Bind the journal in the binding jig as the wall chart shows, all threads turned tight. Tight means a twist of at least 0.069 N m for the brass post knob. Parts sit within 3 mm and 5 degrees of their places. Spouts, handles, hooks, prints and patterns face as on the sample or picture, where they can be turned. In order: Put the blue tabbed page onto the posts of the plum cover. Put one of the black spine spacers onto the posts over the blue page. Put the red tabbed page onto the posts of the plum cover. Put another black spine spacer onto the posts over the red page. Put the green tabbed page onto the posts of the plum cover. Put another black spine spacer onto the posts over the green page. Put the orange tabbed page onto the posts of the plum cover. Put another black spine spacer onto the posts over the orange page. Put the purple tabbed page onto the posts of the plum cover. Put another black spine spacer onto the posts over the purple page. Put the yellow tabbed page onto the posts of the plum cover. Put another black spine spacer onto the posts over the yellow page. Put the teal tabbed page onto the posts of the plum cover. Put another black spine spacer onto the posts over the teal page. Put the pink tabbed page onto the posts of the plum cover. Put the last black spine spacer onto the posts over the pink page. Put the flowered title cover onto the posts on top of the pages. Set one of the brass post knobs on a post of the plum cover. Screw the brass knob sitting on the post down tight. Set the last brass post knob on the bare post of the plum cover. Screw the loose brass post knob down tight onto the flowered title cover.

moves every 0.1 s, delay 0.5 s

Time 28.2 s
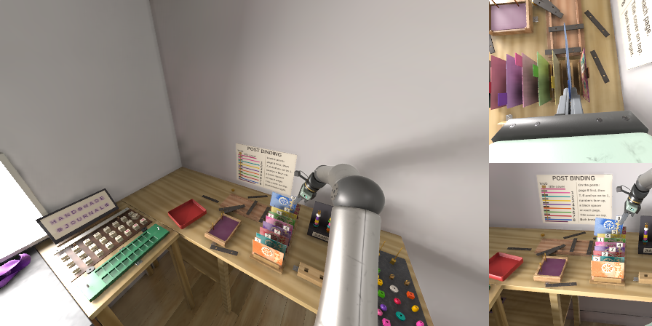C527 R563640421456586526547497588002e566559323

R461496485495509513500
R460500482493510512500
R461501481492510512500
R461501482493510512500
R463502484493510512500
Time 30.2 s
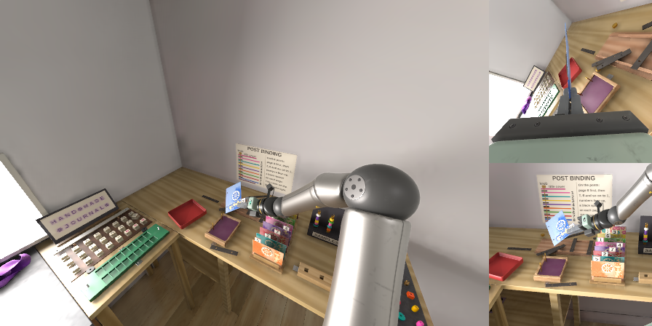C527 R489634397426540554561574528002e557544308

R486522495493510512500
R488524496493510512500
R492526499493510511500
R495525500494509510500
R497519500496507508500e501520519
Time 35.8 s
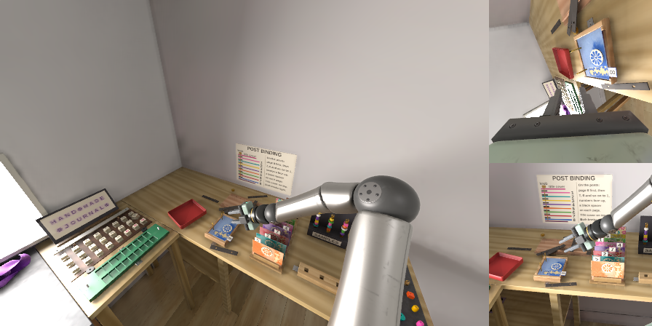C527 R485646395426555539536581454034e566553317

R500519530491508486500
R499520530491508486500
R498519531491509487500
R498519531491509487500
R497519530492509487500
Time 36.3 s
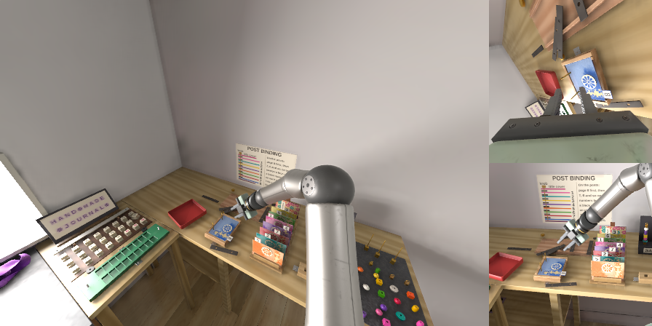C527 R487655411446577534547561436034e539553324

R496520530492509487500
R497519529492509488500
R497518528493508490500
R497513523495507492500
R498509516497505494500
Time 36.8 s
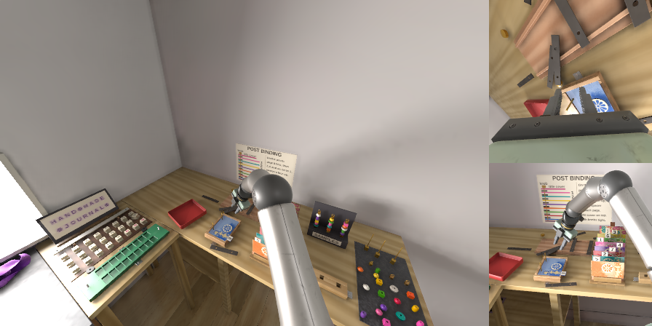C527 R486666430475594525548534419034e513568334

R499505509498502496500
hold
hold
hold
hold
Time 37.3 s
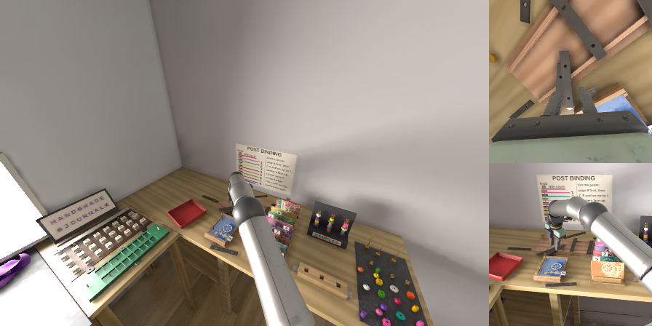C527 R484674442493598517542518411034e504595345

hold
R499503501
R499508502
R500512502
R500514502
R500512502
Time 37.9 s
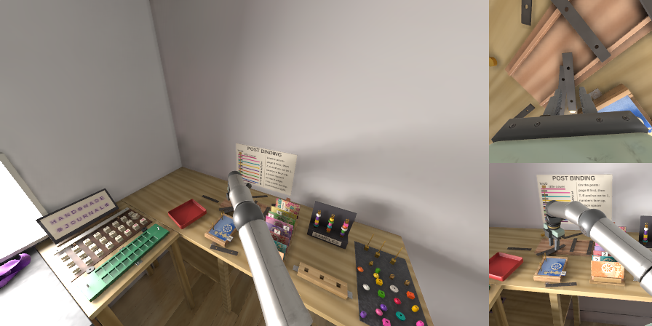C527 R484674442495599516542516411034e504599346

R500507501
R500502500
hold
R500501500500501500466
hold
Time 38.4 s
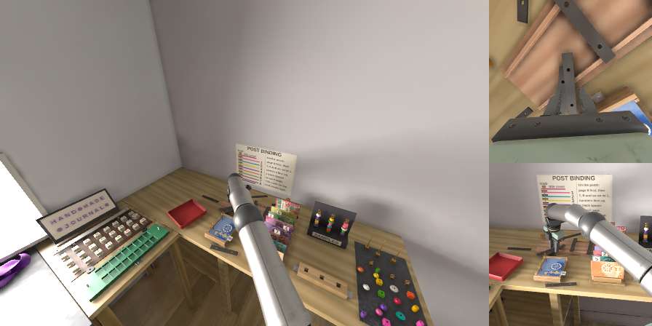C527 R484680443495599516542516411034e504603347

R500501500500500500500
hold
hold
hold
R500499500
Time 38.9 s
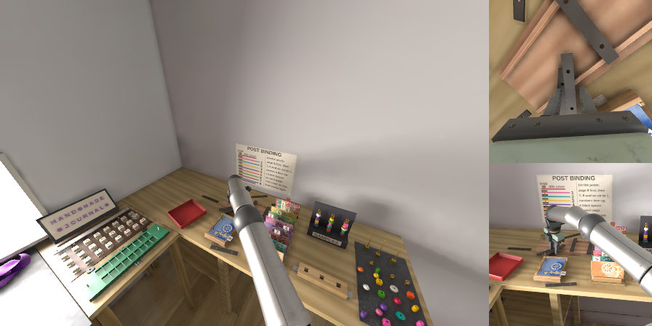C527 R484680444495599516541517410019e504603347

R500495499
R498487498500497500500
R494479495499494500500
R488474490498491499500
R484472484498488498500
R480474478497485498500
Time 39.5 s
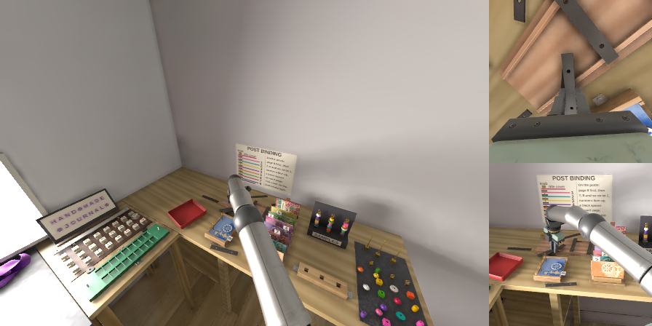C527 R484680443495599516541517410018e504603347

R479479475497485498500
R480486473497485498500
R482490472496485498500
R484496471496486497500
R485500471497486497500
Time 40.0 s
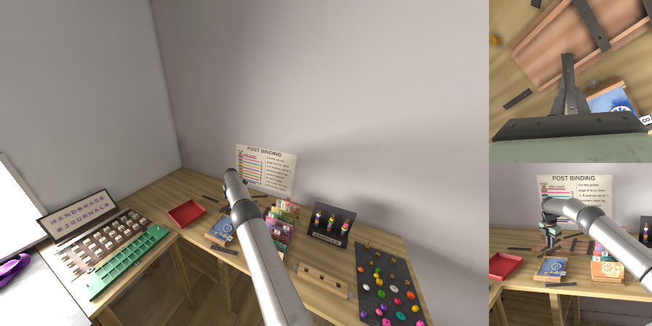C527 R477666437494599512558513420018e501592343

R487502471497486497500
R489504472496486497500
R492504479497490497500
R494502487498494498500
R498502494499497499500
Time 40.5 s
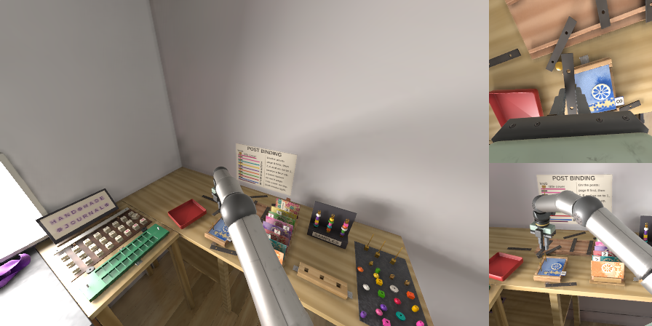C527 R467662421496600505579506439018e495580335

R499501498
hold
hold
hold
R500502500500500501500
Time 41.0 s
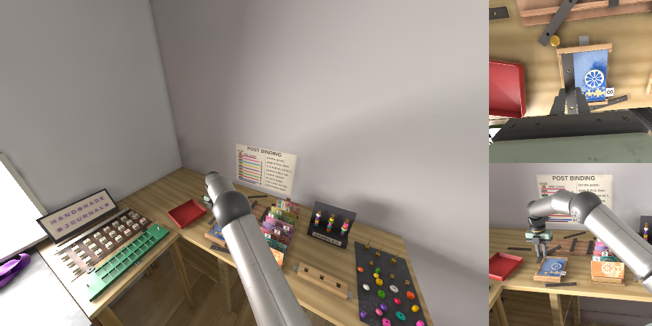C527 R463663411500600500588500453018e492576331

R500504500500500502500
R500507500500499502500
R500509500501499502500
R501513500
R501516500
R500520500
R500520500
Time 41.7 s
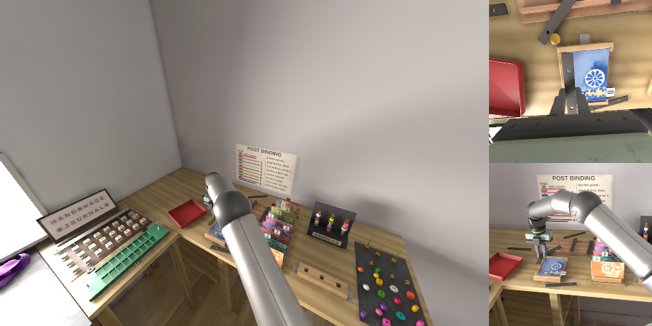C527 R463665411498600500588502453018e493576331

R500516501
R500511500
R500505500
R500501500500500500511
hold
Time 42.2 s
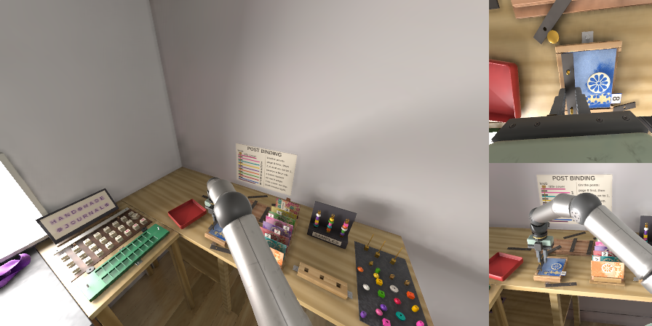C527 R463673411497600501588503454018e493579333

hold
hold
hold
hold
R500497500
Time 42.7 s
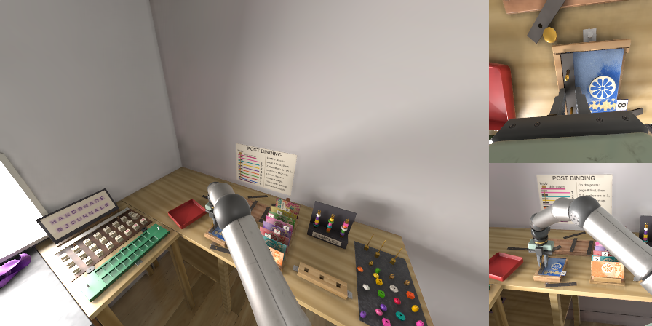C527 R463677411497600501588503453029e492580333

R501492500500498500500
R505485498501495501500
R509480496502492501500
R514477494503488500500
R519477493503485500500
R524478491503484501500
R528480490504484501489
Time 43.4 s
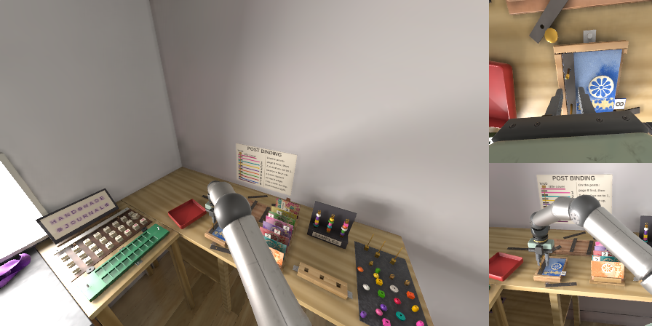C527 R464674411496600501590504457029e494577332

R530481489504483501500
R534482488504484500500
R536483487504484500500
R536484485503484500500
R538485485503484500500
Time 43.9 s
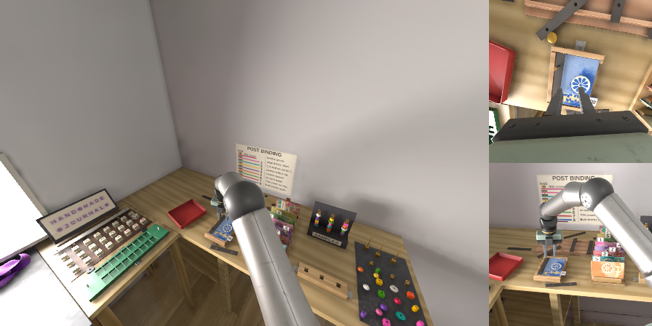C527 R475662406494600507598507483018e503562325

R539486484504484501500
R539488483504483501500
R539489483504483500500
R537491483505483500500
R536493482505483501500
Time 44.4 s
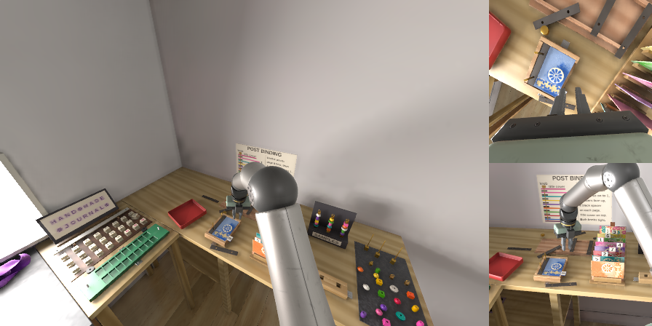C527 R495653399490599512599508515018e518548316

R535495483504483501500
R533497484504483500500
R532499483504482500500
R531501482504482501500
R530503483505483501500
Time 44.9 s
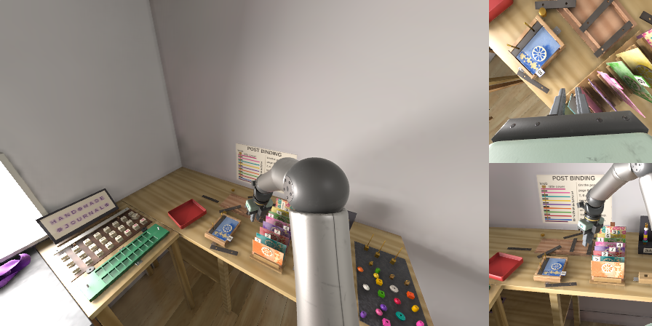C527 R516647389484597517588506546018e533539305

R529503484505483501500e513497491
R527504485505483500500
R524505486504484500500
R518504490503488500500
R512503494502492500500
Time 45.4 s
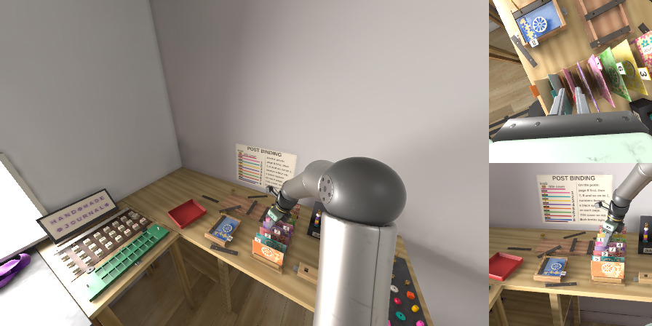C527 R536647379476595519566501575018e543536297

R505502497
hold
hold
hold
hold
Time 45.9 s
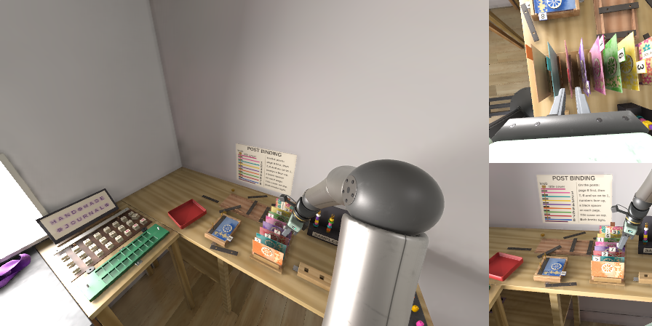C527 R545649374472594519548497588018e549536295

R500503500
R500507500
R500513500
R500518500
R500520501
R500517501
R500512500
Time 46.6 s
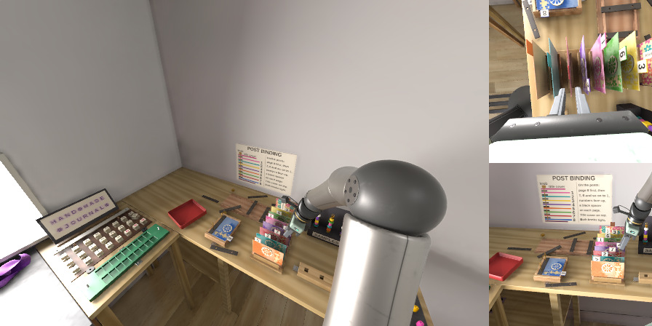C527 R546650374472594519547497588018e550536296

R500507500
hold
hold
R501499500500500500482
hold
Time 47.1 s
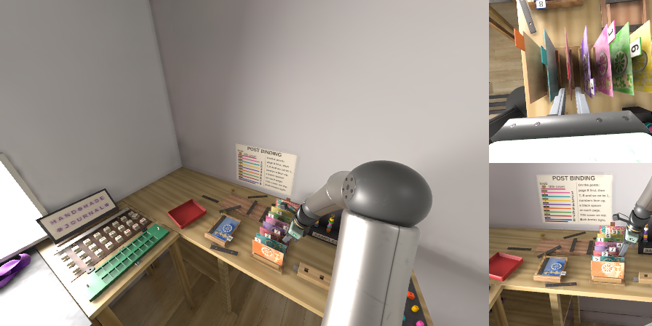C527 R546659374472594519547497588018e553539301

R500500500
hold
hold
hold
R500496500
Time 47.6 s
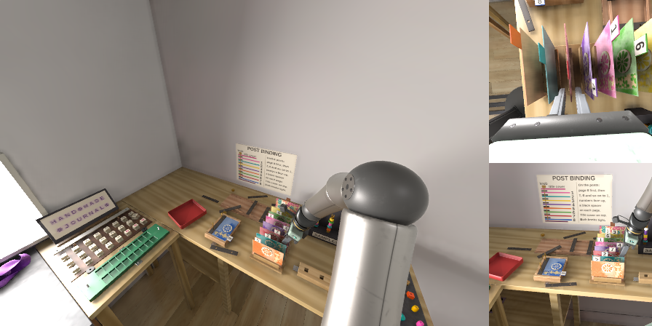C527 R546660374472594519547497588001e553539301

R499490500500500501500
R497480501501500502500
R494472503502500504500
R489465505504499508500
R485462507506499512500
R481462509507500514500
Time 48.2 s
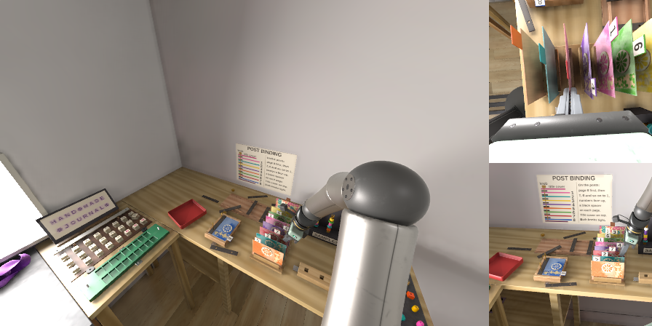C527 R546658374471594519547497588002e552539300

R477463511508500515500
R473465512507501513500
R470468511505504511500
R466474510502508507500
R464480508499512503500
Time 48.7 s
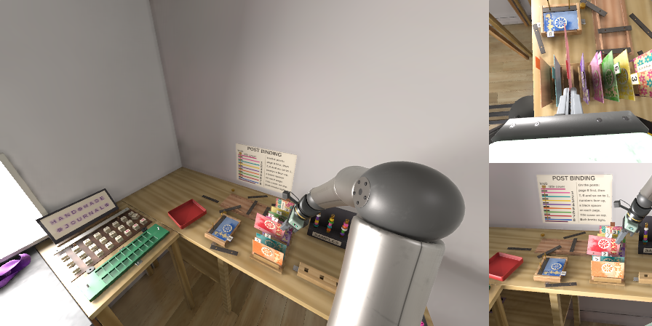C527 R539639377456586526547497588002e551534291

R463486506496515500500
R465490504494516499500
R468494503494516500500
R471497502495516500500
R474500501495517501500
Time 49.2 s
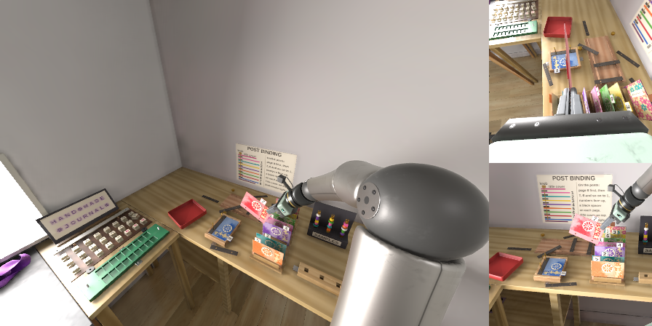C527 R522623383447576538558500582002e545531284

R476502500495518501500
R478503500496517502500
R480504499497517503500
R483505498498517504500
R484505498500516505500
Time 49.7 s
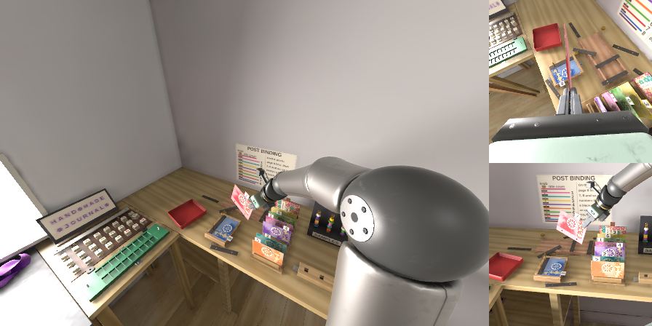C527 R503621384461580545582508557002e537530279

R486506499501516506500
R487507499501516507500
R488508499502516508500
R490509499503515509500
R490510500503514511500
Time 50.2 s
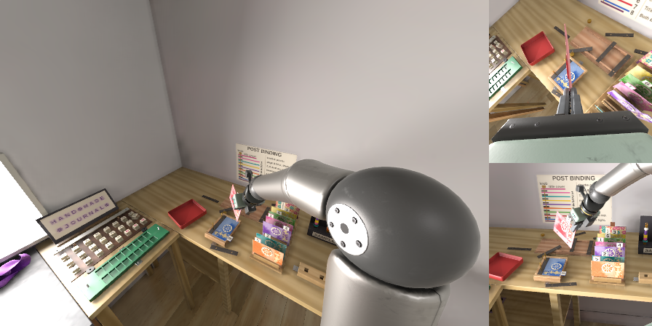C527 R493623383471580553595516528002e533530278

R490511500503513512500
R491512501504512513500
R492512502504510514500
R492514503504508515500
R491515503504507516500e500506521
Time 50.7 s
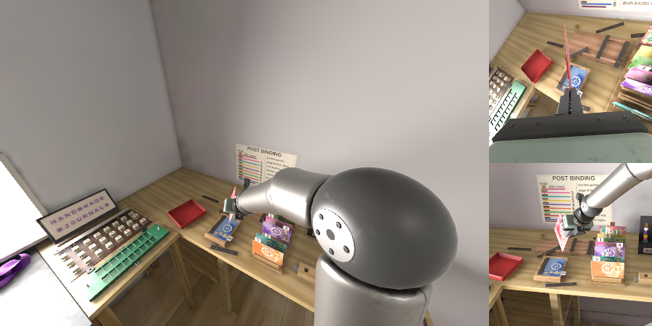C527 R487627383474573563595530504002e529530279

R491516504503506517500e500508524
R492517505502504518500e502510528
R493517505501503518500e505512532
R492518505501502518500e506514535
R493518506501501518500
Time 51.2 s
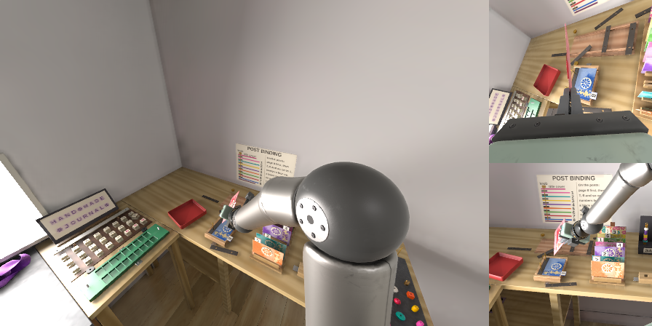C527 R482636384467559574581558490002e527532287

R493519507500500518500
R493519506499499518500
R493519507499498517500
R493519507499497516500
R493517506499497516500
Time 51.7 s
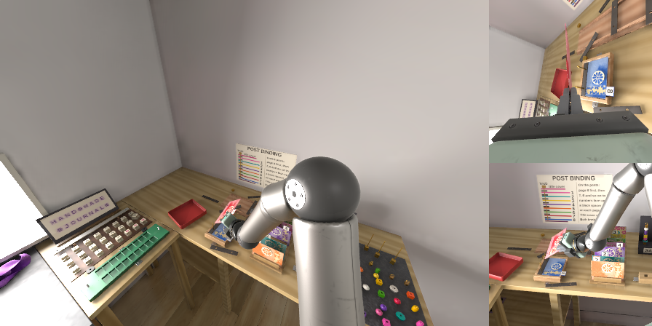C527 R478644387454545576559580488002e530539305

R496512504499498512500
R498508502500499507500
R498504501500499503500
hold
hold
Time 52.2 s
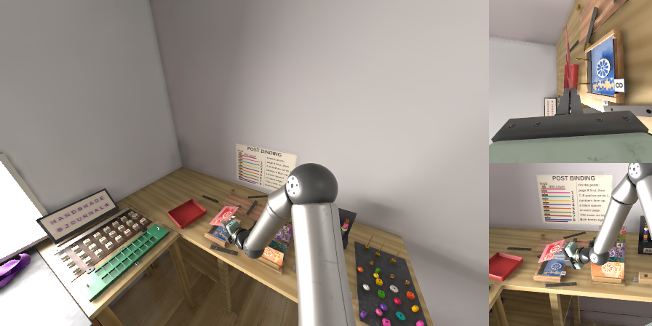C527 R474655391439530574531594487002e537554325

hold
hold
R501502500
R501505499501500499500
R501508499502499499500
R500510499
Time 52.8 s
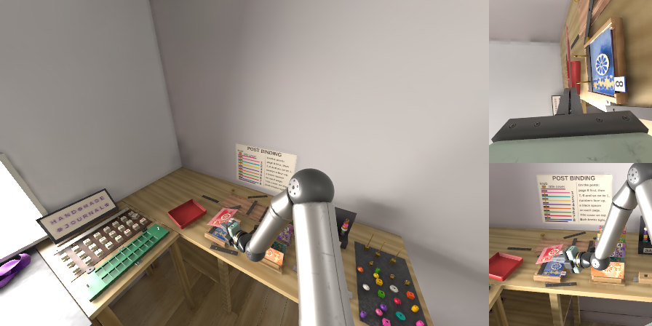C527 R473657391436526573525596487002e539558329

R500511500500500498500
R500512500499500497500
R499514501497500495500
R499515501496500493500
R498512500497500494500
R499508501498500497500
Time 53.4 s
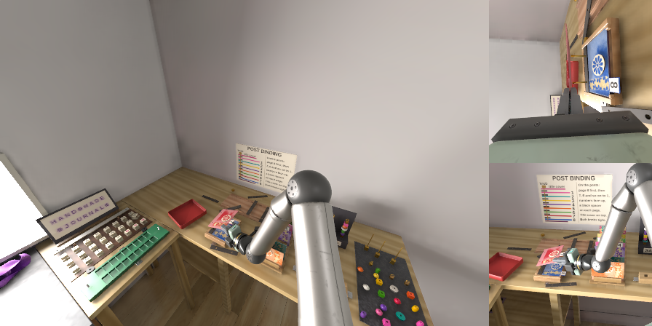C527 R474661391436526572526596489002e539561332

R500504501499500498500
R500501500
R500500499500500500500
hold
R500500500500500500532
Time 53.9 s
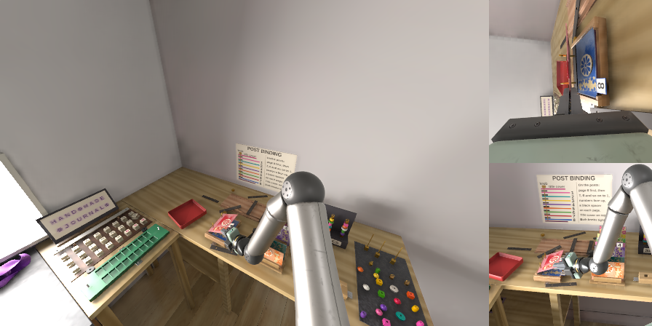C527 R473668391439535571535592485002e536563333

hold
hold
hold
hold
hold
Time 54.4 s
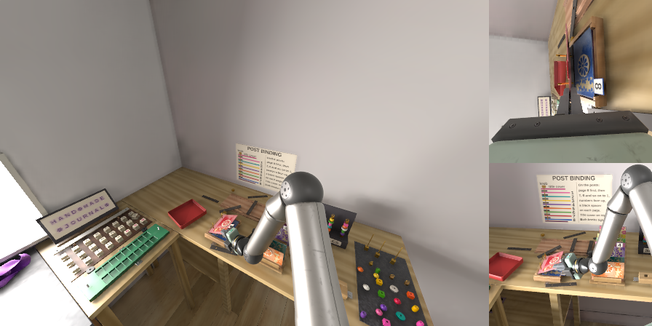C527 R473668391439536571536592484002e536563333

hold
R501501500498501500500
R502502499495502500500
R503503498490503500500
R504505497487504499500
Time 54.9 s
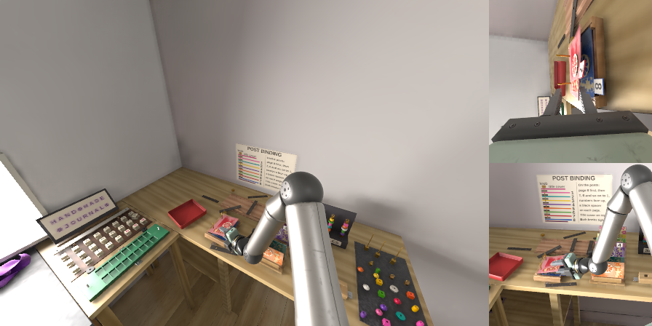C527 R473668391439536571536592484034e536562333

R506505495485504497500
R507504493485503496500
R508499491485502494500
R508495491486501491500
R507492492487502491500
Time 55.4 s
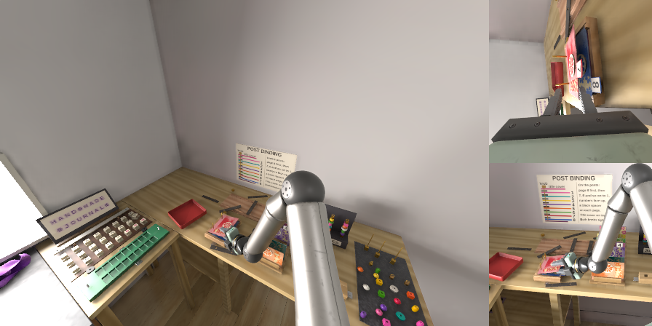C527 R474669391442544569536590473034e536560330

R506492494487504492500
R504493496488507495500
R502496496489510497500
R502500497489511498500
R502501498489512498500
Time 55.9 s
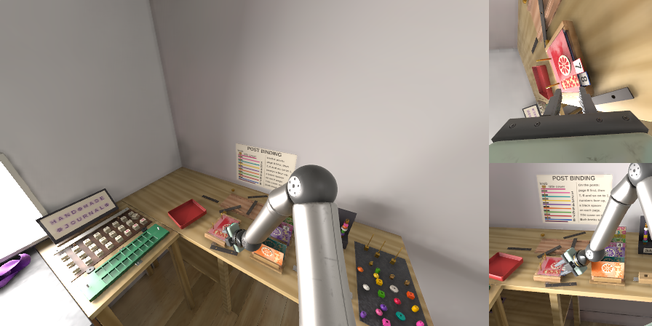C527 R478669387452567556543574449034e536550321

R503501498488512498500
R501501497488512498500
R502502497489513498500
R501502496490513497500
R502501496490512497500
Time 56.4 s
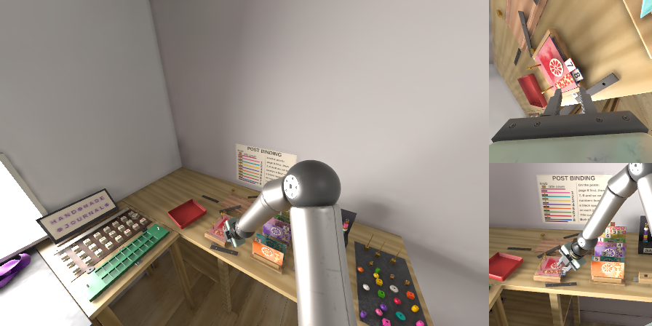C527 R480667384465582546538557427034e530545314

R502502496490512498500
R502503496490512497500
R500504496490512497500
R500505495490513497500
R501506495490513497500e490507506
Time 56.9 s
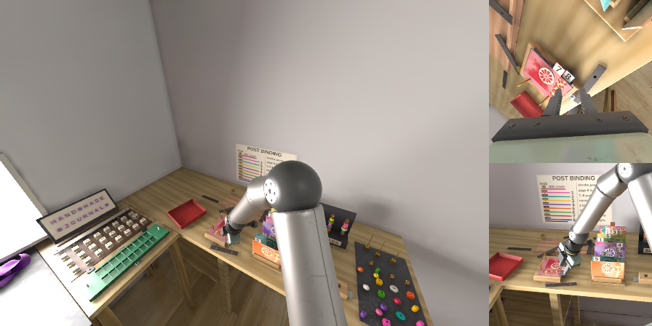C527 R481668382480592533518536409034e519544311

R499507495490512497500
R500510494490512497500
R498513493491512498500
R497514493492510498500
R498511495493507498500
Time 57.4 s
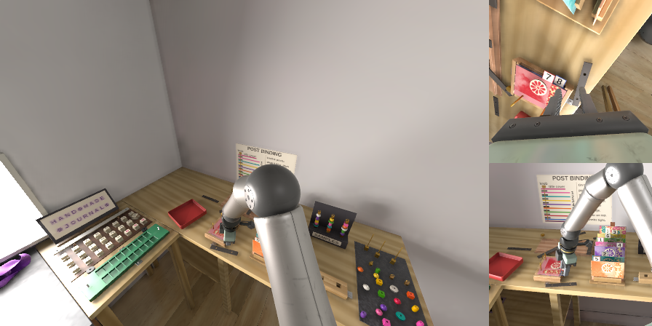C527 R481670380491598518496517402034e512547312

R498509496495505499500
hold
hold
hold
hold
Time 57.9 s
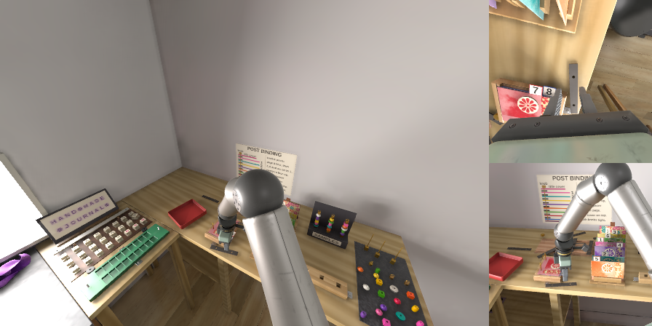C527 R481676376498600502477501403034e506553317

hold
R500502500
R499505500
R498509500
R498511500
R499512500
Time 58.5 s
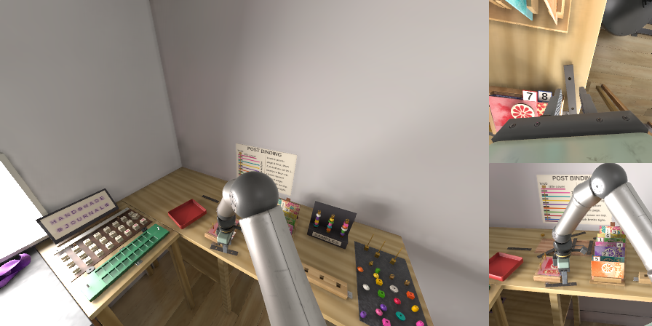C527 R480678376498600500475500403034e505554318

R499511500
R499507501
R499504501
R500502500
R500502500500500500466
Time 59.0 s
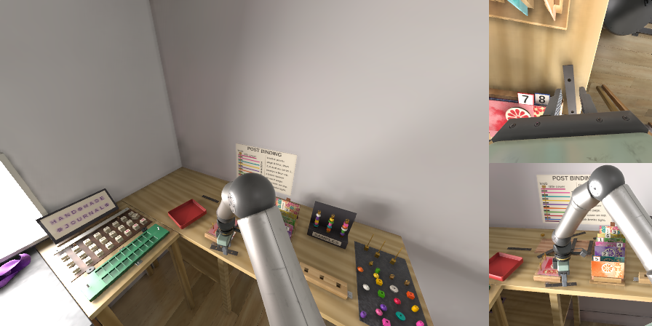C527 R480682376498600500475500403034e504556320

hold
hold
hold
hold
hold
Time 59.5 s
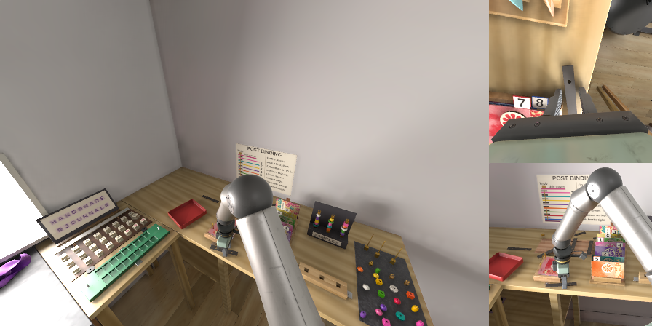C527 R479684376498600501475500403019e503557321

R500499499
R500495498
R501487499500498500500
R501480501500496499500
R500472505500492499500
R498468510500488500500
R496468517500485500500
R493471523500484499500
R491477528500483499500
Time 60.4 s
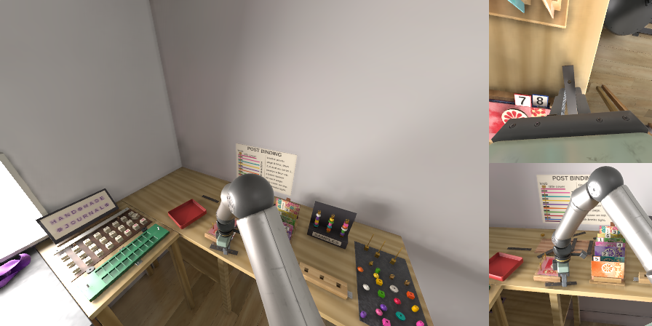C527 R480680376498600501477500403019e505554318

R490483530500484500500
R489490530500485500500
R490495528500485500500
R492499521500484500500
R494500515500485500500
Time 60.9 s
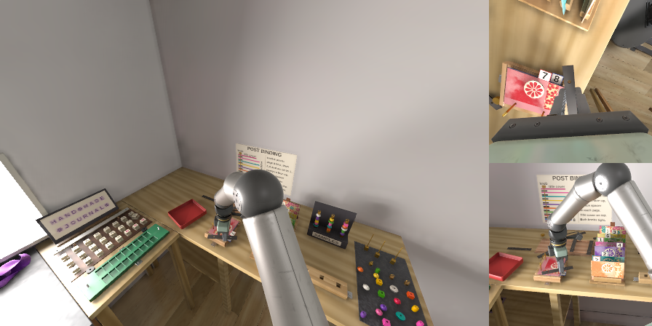C527 R477663386499600500506500400019e508553318

R496500511501485500500
R496501509501484500500
R496502509501483500500
R496503511500483500500
R496503512500483500500
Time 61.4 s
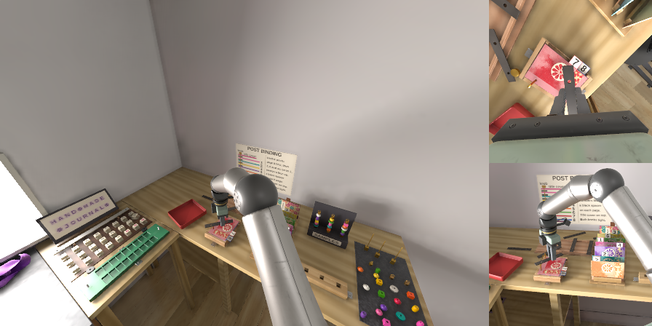C527 R472660399499600499533500405019e507561326

R495503513500482500500
R494504513500482500500
R494505515500482500500
R494505516500483500500
R494504515500485500500
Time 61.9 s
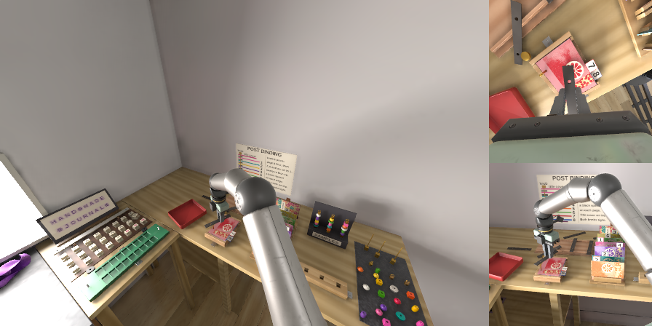C527 R470661405499600500563500422019e507566331

R495503511500488500500
R497502507501492500500
hold
hold
R500500500
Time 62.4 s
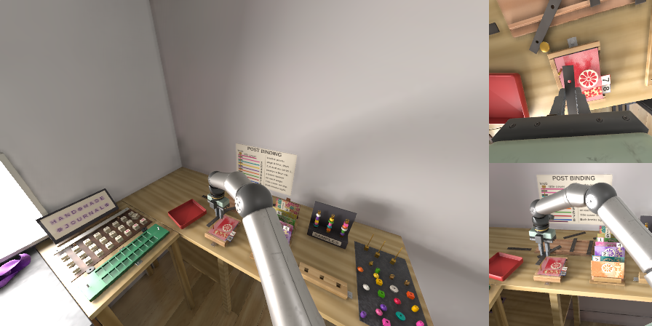C527 R467663412500600500584500445019e506576337

hold
hold
R500501500
R500502501
R501503501
